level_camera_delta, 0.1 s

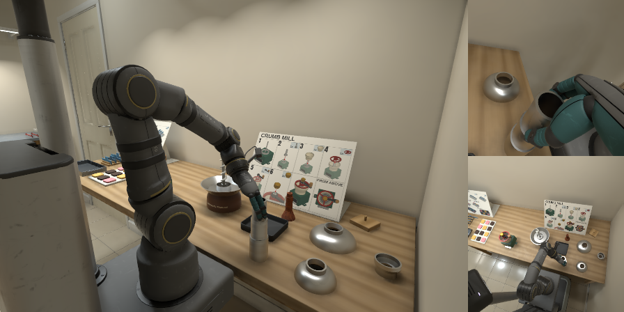R 65 303 565, 31 95 5, 15 0 -99, 35, tips 13 13 105, 20 61 105, 6 62 105. Base. Camera 1301, 0 26 97, 100 1 0

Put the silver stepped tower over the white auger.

R500500500500500500483t501516497i499494499m499493498
